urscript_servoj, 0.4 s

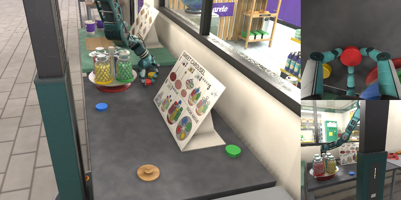R joints -63 22 47 -43 -57 -96, 326 350 17, 0 0 -100, -100 0 0, 52, tips 0 -34 152, 30 17 152, -30 17 153. Torso joints 823. Base. Camera 66 -1091 706, 17 86 -49, 98 -19 1
servoj([-1.1052, 0.3813, 0.8223, -0.7527, -0.9946, -1.6801])
rq_move(165)
set_thumb([0.000, -0.034, 0.152])
set_index([0.030, 0.017, 0.152])
set_middle([-0.030, 0.017, 0.153])
set_torso([0.823])
set_base([0.000, 0.000, 0.0000])

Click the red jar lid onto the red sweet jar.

servoj([-1.1123, 0.3023, 1.1419, -0.6679, -1.1715, -1.8650])
rq_move(194)
set_thumb([0.000, 0.000, 0.136])
set_index([-0.009, -0.005, 0.128])
set_middle([0.011, -0.007, 0.126])
set_base([0.000, 0.000, 0.0002])
